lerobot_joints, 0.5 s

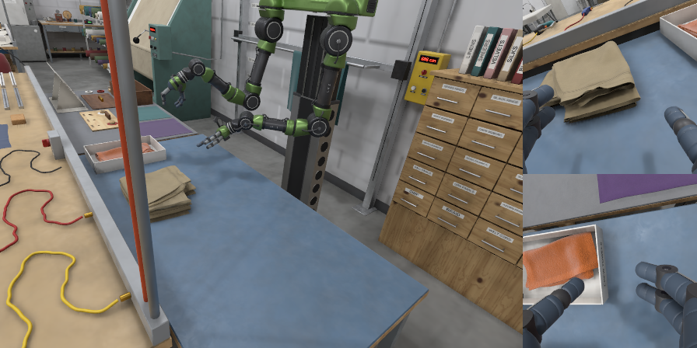R joints 14 7 120 -5 -71 161, 562 -390 269, 20 -34 -92, -98 2 -21, 50, tips 0 -34 146, 12 33 147, -12 33 147. L joints -40 -4 98 5 -37 80, 547 -73 153, 93 0 -37, -16 -91 -39, 109, tips 0 64 145, 12 -62 147, -12 -62 147. Torso joints 730. Base. Camera 1210 1111 737, -58 -66 -47, -78 62 8
{"right_j1.pos": 13.9, "right_j2.pos": 7.0, "right_j3.pos": 119.7, "right_j4.pos": -4.7, "right_j5.pos": -71.5, "right_j6.pos": 161.2, "right_grip.pos": 40, "right_thumb_x.pos": 0.0, "right_thumb_y.pos": -34.2, "right_thumb_z.pos": 145.7, "right_index_x.pos": 11.5, "right_index_y.pos": 33.2, "right_index_z.pos": 146.7, "right_middle_x.pos": -11.5, "right_middle_y.pos": 33.3, "right_middle_z.pos": 146.6, "left_j1.pos": -40.2, "left_j2.pos": -4.0, "left_j3.pos": 98.4, "left_j4.pos": 5.0, "left_j5.pos": -37.1, "left_j6.pos": 80.1, "left_grip.pos": 87, "left_thumb_x.pos": 0.0, "left_thumb_y.pos": 63.9, "left_thumb_z.pos": 145.2, "left_index_x.pos": 11.5, "left_index_y.pos": -62.2, "left_index_z.pos": 146.9, "left_middle_x.pos": -11.5, "left_middle_y.pos": -62.4, "left_middle_z.pos": 146.7, "t1.pos": 730.5, "forward.pos": 0.0, "left.pos": 0.0, "turn_left.pos": 0.0}

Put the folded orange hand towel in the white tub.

{"right_j1.pos": 13.9, "right_j2.pos": 7.1, "right_j3.pos": 119.7, "right_j4.pos": -4.7, "right_j5.pos": -71.5, "right_j6.pos": 161.2, "right_grip.pos": 40, "right_thumb_x.pos": 0.0, "right_thumb_y.pos": -33.9, "right_thumb_z.pos": 145.0, "right_index_x.pos": 11.5, "right_index_y.pos": 32.6, "right_index_z.pos": 146.6, "right_middle_x.pos": -11.5, "right_middle_y.pos": 33.1, "right_middle_z.pos": 146.6, "left_j1.pos": -40.2, "left_j2.pos": -4.0, "left_j3.pos": 98.4, "left_j4.pos": 5.0, "left_j5.pos": -37.2, "left_j6.pos": 80.1, "left_grip.pos": 87, "left_thumb_x.pos": 0.0, "left_thumb_y.pos": 63.9, "left_thumb_z.pos": 145.2, "left_index_x.pos": 11.5, "left_index_y.pos": -62.6, "left_index_z.pos": 146.8, "left_middle_x.pos": -11.5, "left_middle_y.pos": -62.7, "left_middle_z.pos": 146.6, "t1.pos": 730.4, "forward.pos": 0.3, "left.pos": -0.1, "turn_left.pos": 0.0}
